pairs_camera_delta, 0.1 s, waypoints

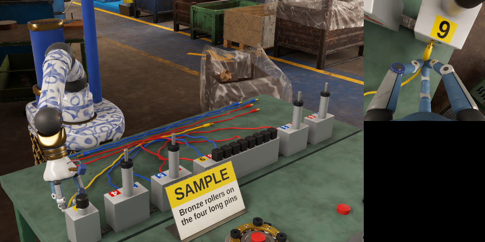R -313 244 1210, 18 97 15, -88 23 -41, 0, tips 0 -11 147, 6 4 147, -3 5 143. Base. Camera 764, -1 -91 -40

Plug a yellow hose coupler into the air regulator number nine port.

position x=+14 y=+5 z=-11 rotation rx=-0.2 ry=-0.1 rz=-0.2 grip=+61 thumb thumb_x=+0 thumb_y=+42 thumb_z=-38 index index_x=-45 index_y=-27 index_z=-64 middle middle_x=+37 middle_y=-25 middle_z=-51 | base forward=+0 left=-1 turn_left=+0.0
